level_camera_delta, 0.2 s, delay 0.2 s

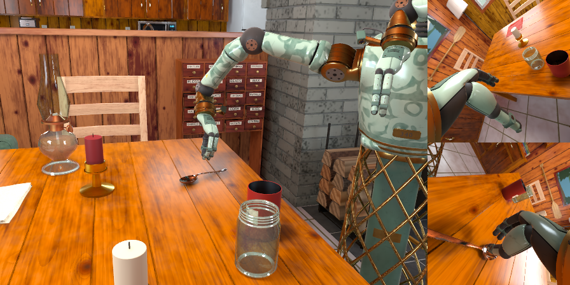R -15 353 1009, -22 97 -9, 35 -1 -94, 19, tips 13 24 104, 18 55 105, 3 56 105. L 326 138 704, 0 100 0, 47 0 89, 81, tips 13 10 103, 18 -89 104, 3 -89 105. Camera 429, 1 30 95, 100 -2 0

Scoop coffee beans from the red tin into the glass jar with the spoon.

R494522500500492503503t500498501i500502501m500501500 L500500500
